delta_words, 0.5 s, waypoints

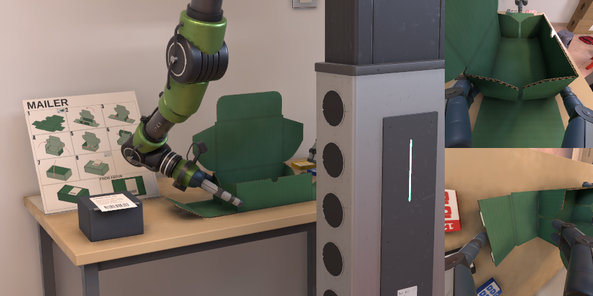R 273 432 1829, -48 85 -24, -76 -53 -38, 106, tips 0 -62 145, 12 61 147, -12 61 147. L -7 459 1698, 76 54 36, 39 5 -92, 126, tips 0 76 143, 12 -76 145, -12 -70 144. Base. Camera 492, -1 20 98, 100 3 0

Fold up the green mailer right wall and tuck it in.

R left 43 up 53 near 21 tipnear 3 tipleft 6 open 1t500500500i500500500m500500500 L right 1 down 3 near 1 tipaway 0 close 9t500488504i500502501m500515503 B500500500
